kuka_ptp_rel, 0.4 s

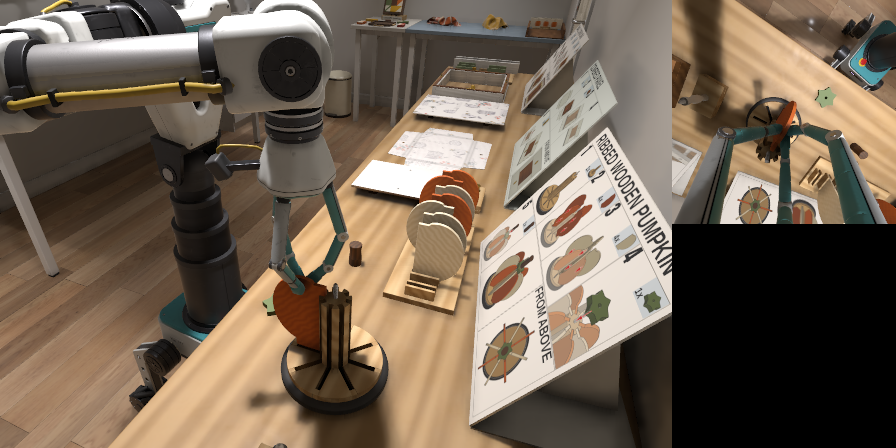R joints 108 65 -96 99 -84 94 117, 516 -314 939, 0 2 -100, -11 99 2, 0, tips 0 -8 198, 3 4 199, -4 4 198. Torso joints 280. Camera 757 -675 1303, -40 75 -53, 88 48 1

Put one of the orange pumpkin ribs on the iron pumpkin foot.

PTP_REL {A1 -0.81, A2 0.30, A3 -0.09, A4 0.69, A5 -0.80, A6 -1.18, A7 0.34}
GRIP(54.1)
